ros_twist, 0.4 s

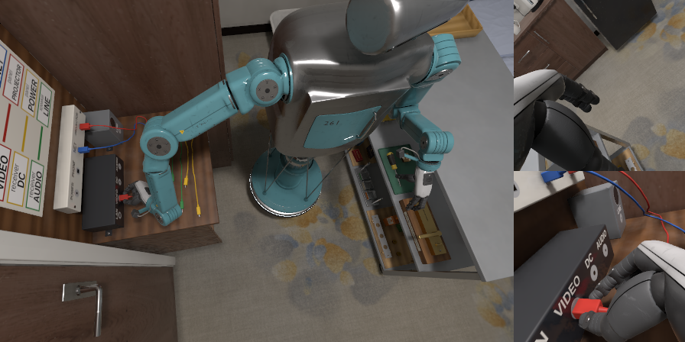R 136 -746 43, -4 -84 -54, -100 6 -1, 7, tips 15 31 124, 16 61 126, 7 45 63. L 336 239 127, -6 0 -100, -100 0 6, 96, tips 15 12 123, 21 -106 124, 4 -106 125. Base. Camera 466 -368 994, -33 12 -94, 21 98 5

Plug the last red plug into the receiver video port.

right_twist: {linear: {x: 0.000, y: -0.004, z: 0.000}, angular: {x: 0.00, y: 0.00, z: 0.00}}
right_gripper: {position: 0.011}
right_thumb: {thumb_x: 0.000, thumb_y: -0.029, thumb_z: 0.006}
right_index: {index_x: -0.004, index_y: 0.033, index_z: 0.006}
right_middle: {middle_x: 0.000, middle_y: 0.000, middle_z: 0.000}
left_twist: {linear: {x: 0.000, y: 0.000, z: 0.000}, angular: {x: 0.00, y: 0.00, z: 0.00}}
left_gripper: {position: 0.096}
left_thumb: {thumb_x: 0.000, thumb_y: 0.000, thumb_z: 0.000}
left_index: {index_x: 0.000, index_y: 0.000, index_z: 0.000}
left_middle: {middle_x: 0.000, middle_y: 0.000, middle_z: 0.000}
cmd_vel: {linear: {x: 0.000, y: 0.000}, angular: {z: 0.000}}
